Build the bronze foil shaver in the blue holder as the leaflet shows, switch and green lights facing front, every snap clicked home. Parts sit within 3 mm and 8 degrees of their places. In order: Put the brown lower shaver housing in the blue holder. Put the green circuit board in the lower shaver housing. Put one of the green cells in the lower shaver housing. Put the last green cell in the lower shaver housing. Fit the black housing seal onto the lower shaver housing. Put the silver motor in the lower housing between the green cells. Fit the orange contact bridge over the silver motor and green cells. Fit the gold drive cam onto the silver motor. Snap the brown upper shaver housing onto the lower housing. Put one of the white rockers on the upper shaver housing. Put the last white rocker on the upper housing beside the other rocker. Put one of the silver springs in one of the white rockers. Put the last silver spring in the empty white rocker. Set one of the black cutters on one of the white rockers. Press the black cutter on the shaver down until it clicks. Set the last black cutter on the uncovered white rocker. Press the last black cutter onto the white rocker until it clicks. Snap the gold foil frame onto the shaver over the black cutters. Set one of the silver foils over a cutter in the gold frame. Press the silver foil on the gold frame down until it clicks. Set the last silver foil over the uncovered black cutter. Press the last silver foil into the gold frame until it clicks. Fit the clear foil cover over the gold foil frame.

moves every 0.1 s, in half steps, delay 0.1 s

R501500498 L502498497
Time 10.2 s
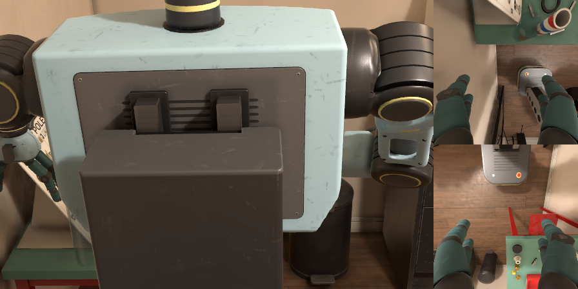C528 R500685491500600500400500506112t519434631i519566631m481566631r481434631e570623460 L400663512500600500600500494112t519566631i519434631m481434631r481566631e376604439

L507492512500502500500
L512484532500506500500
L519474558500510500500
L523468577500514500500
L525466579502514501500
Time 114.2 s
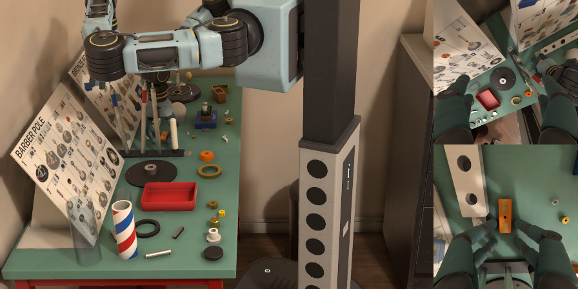C528 R448725686500600500600500492027t519478631i519522631m481522631r481478631e500634730 L423659654500600500554500584112t519566631i519434631m481434631r481566631e436618580

Rt500499500
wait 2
Rt500505500i500495500m500495500r500505500
R502500501
Rt500505500i500495500m500495500
Rt500505500i500495500m500495500r500505500
Rt500505500i500495500m500495500r500505500
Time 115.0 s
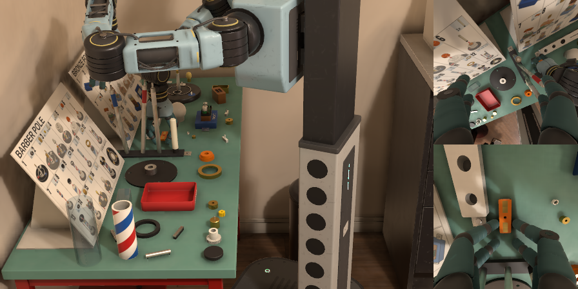C528 R449725686500600500600500492019t519482631i519518631m481518631r481482631e500634730 L423659654500600500554500584112t519566631i519434631m481434631r481566631e436618580

Rt500505500i500495500m500495500r500505500
Rt500500499i500500499m500495500r500505500
Rt500499499i500500499m500495500r500505500
Rm500495500r500505500
Rm500495500r500505500
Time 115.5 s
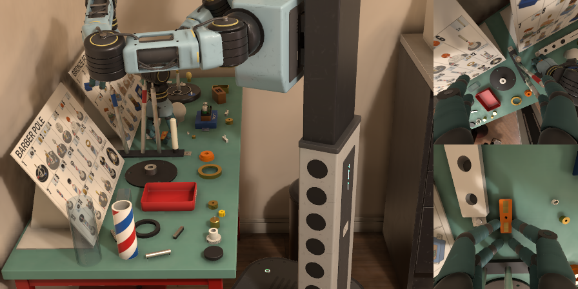C528 R448725686500600500600500492017t519484631i519517631m481510631r481490631e500634730 L423659654500600500554500584112t519566631i519434631m481434631r481566631e436618580

Rm500495500r500505500
Rt500501500i500497499m500498499r500502499
Rt500502500m500498499r500502499
Ri500496499m500497498
Rt500502499r500502499
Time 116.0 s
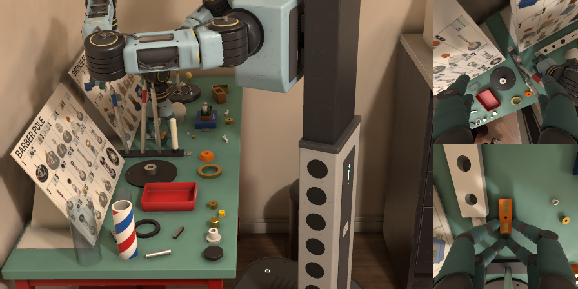C528 R448725686500600500600500491016t519484631i519517631m481507631r481493631e500634730 L423659654500600500554500584112t519566631i519434631m481434631r481566631e436618580

Rt500502499
hold
hold
R502494501
R503484499
R503472499
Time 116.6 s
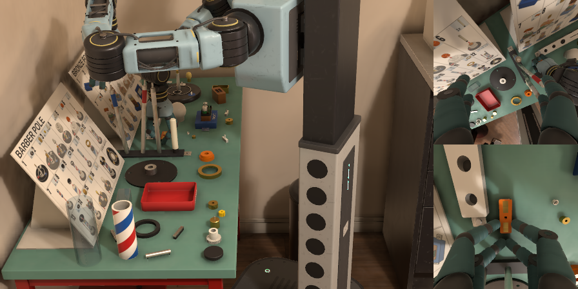C528 R448725686500600500600500491016t519484631i519516631m481507630r481493631e500634730 L423659654500600500554500584112t519566631i519434631m481434631r481566631e436618580

R503466499
R503468499
hold
hold
hold
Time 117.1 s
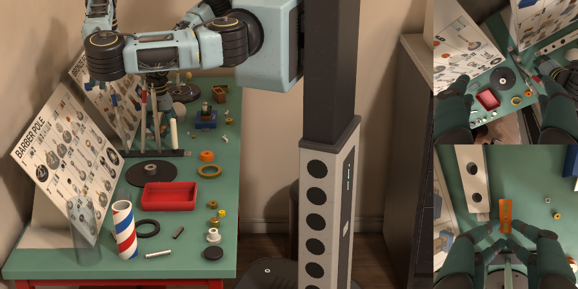C528 R449720686500600500600500492016t519484631i519516631m481507630r481493631e500631732 L423659654500600500554500584112t519566631i519434631m481434631r481566631e436618580

R502498501
hold
R505498503
R517490511
R532480524
R556466539e532464554
R575454554500498500500
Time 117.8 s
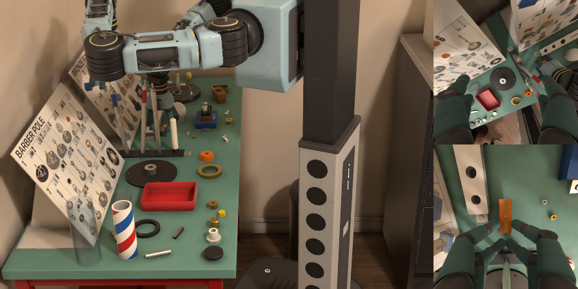C528 R451718688500600500600500491016t519484631i519516631m481507630r481493631e503629736 L423659654500600500554500584112t519566631i519434631m481434631r481566631e436618580

R588446562
R593442566
R597442568501498498500
R595448567501496498500
R590462564e588466560 Le499500502
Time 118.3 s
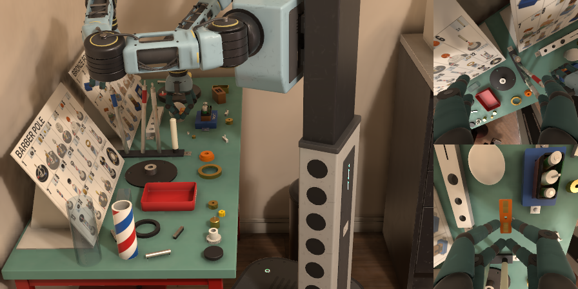C528 R468708701499600500600501493016t519484631i519516631m481507630r481493631e518619752 L423659654500600500554500584112t519566631i519434631m481434631r481566631e436618580

R581478555
R564492544
R547500531
R528502519
hold
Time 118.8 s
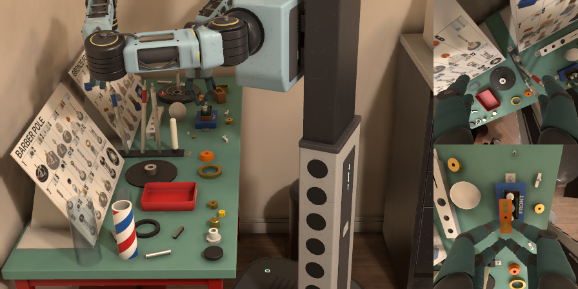C528 R480704710499600500600501494016t519484631i519516631m481507630r481493631e529616759 L423659654500600500554500584112t519566631i519434631m481434631r481566631e436618580

hold
hold
hold
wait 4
R501506498500498500500
R501510498
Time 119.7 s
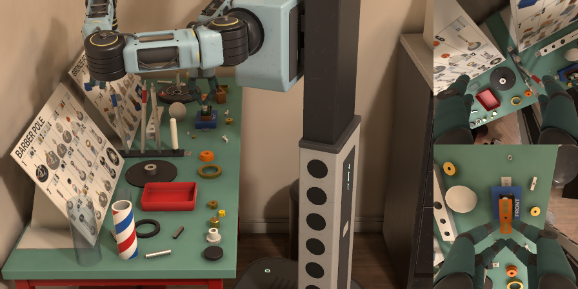C528 R482705711500600500600500494016t519484631i519516631m481507630r481493631e531616760 L423659654500600500554500584112t519566631i519434631m481434631r481566631e436618580

R501514498
R500512500
R502508501
R502506501
R503504499
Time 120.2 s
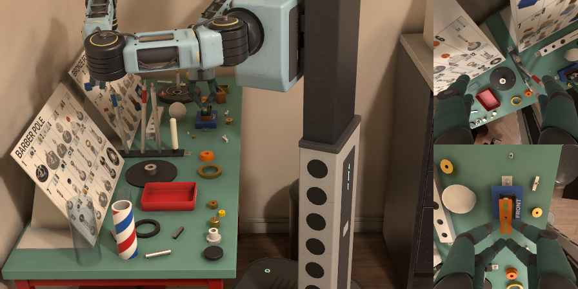C528 R482707711500600500600500495016t519484631i519516631m481507630r481493631e530617759 L423659654500600500554500584112t519566631i519434631m481434631r481566631e436618580

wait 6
R501500498
hold
hold
R501506498
R501514498
R501518498
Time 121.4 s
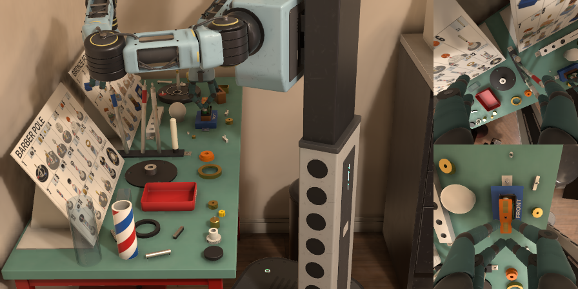C528 R482708711500600500600500495016t519484631i519516631m481507630r481493631e530618759 L423659654500600500554500584112t519566631i519434631m481434631r481566631e436618580

R503516499
R501510498
hold
hold
hold
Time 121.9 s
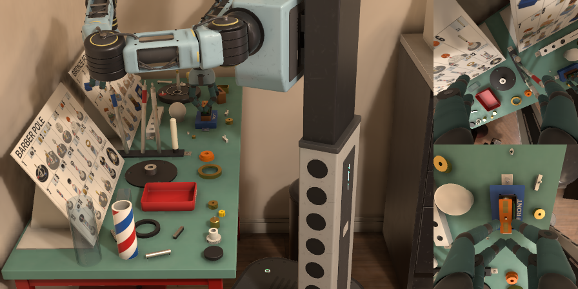C528 R482711711500600500600500495016t519484631i519516631m481507630r481493631e529619759 L423659654500600500554500584112t519566631i519434631m481434631r481566631e436618580

Ri500497499m500498499
Rt500501500i500499500m500499500r500501500
Rt500499500i500501500m500501500r500499500
Rt500496500i500503500m500503500r500497500
Rt500494500i500505500m500505500r500494500
Rt500493500i500508500m500513500r500487500
Rt500497500i500503500m500513500r500488500
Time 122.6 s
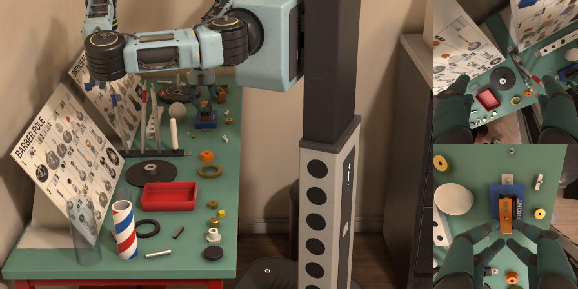C528 R482711711500600500600500495024t519480631i519520631m481510631r481489631e529619759 L423659654500600500554500584112t519566631i519434631m481434631r481566631e436618580

hold
Rm500505500
Rr500498500
R503498499
R503486499
R503476499
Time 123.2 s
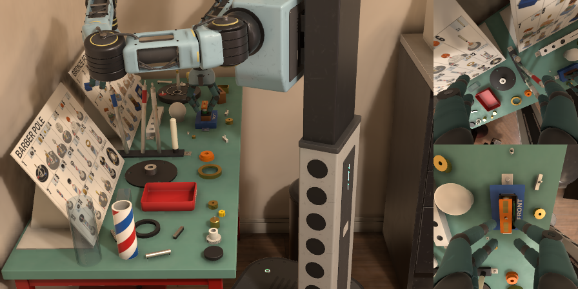C528 R482711711500600500600500495028t519478631i519522631m481522631r481478631e529619759 L423659654500600500554500584112t519566631i519434631m481434631r481566631e436618580

R502468501
R502470501
R503480499
hold
R501496498
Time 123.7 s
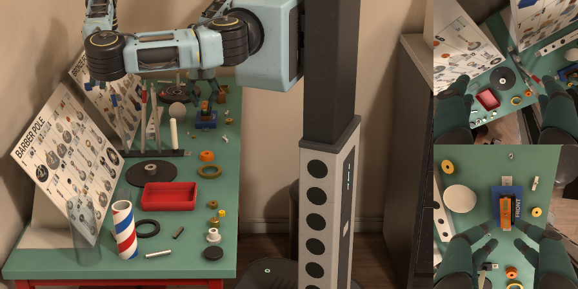C528 R482706711500600500600500495028t519478631i519522631m481522631r481478631e531617760 L423659654500600500554500584112t519566631i519434631m481434631r481566631e436618580

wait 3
R501498498
hold
hold
Rt500498501i500502501m500503501r500497501
R502498501t500488503i500513503m500513503r500487503
Rt500473503i500528503m500529503r500471503
Rt500463500i500538500m500538500r500462500
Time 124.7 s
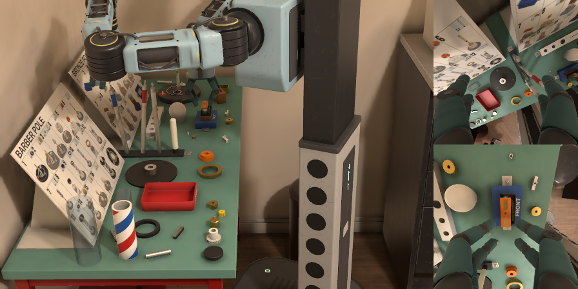C528 R482705711500600500600500495034t519474632i519525632m481525632r481475632e531617759 L423659654500600500554500584112t519566631i519434631m481434631r481566631e436618580

Rt500470497i500533497m500533497r500467497
Rt500481496
Rt500492498
hold
hold
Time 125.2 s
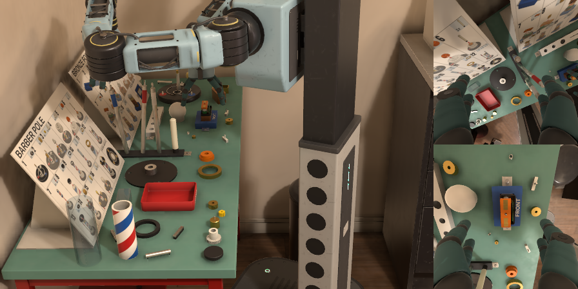C528 R482705711500600500600500495112t519434631i519565631m481565631r481435631e531617760 L423659654500600500554500584112t519566631i519434631m481434631r481566631e436618580

R497504483t500513500i500488500m500488500r500512500
R490512465t500512500
R480526439t500511500i500489500m500488500r500511500e437514468
R473540420t500511500i500490500m500489500r500510500
R471552409t500512498i500489499m500489498r500511499
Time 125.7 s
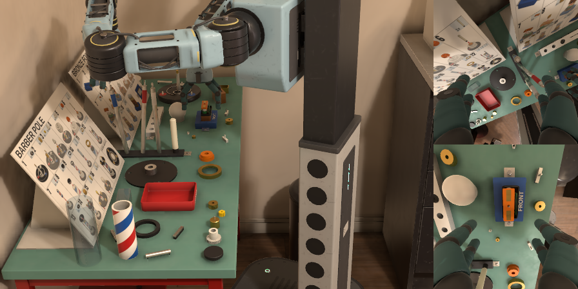C528 R480708705500600500600500495091t519447631i519554631m481553631r481446631e526618758 L423659654500600500554500584112t519566631i519434631m481434631r481566631e436618580

R471556409t500511493i500489495m500489493r500511495
R475556417t500514485i500489489m500487487r500511489
R478550428t500515483i500483482m500484483r500517482
R484538444t500512486i500486484m500486485r500514484
R487528461t500509491i500489488m500490489r500511488
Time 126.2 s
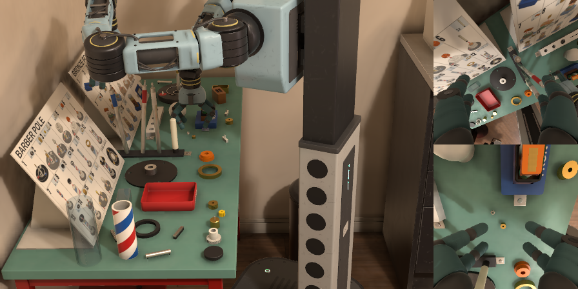C528 R474719688501600501600499495044t519471613i519531617m481531616r481469617e509627744 L423659654500600500554500584112t519566631i519434631m481434631r481566631e436619580

R494516477t500509496i500492493m500491494r500508493
Rt500503498i500492496m500492497r500508496
Rt500504499i500498498m500497498r500502498
Ri500498499m500497499r500502499
Rt500502499i500497498m500497498r500503498
Rt500504498i500491496m500492496r500509496
